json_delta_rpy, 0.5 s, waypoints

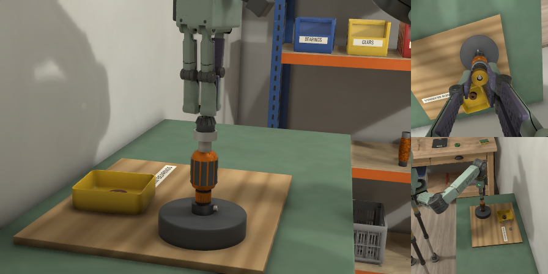R 669 -47 1022, 0 1 -100, 28 96 1, 24. Camera 502 691 1160, 21 -95 -24, -97 -23 3

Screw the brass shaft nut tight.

{"arm": {"position": {"x": 0.6, "y": 0.8, "z": -0.6}, "rotation": {"roll": -0.2, "pitch": 0.2, "yaw": -63.5}, "grip": 0.16}}
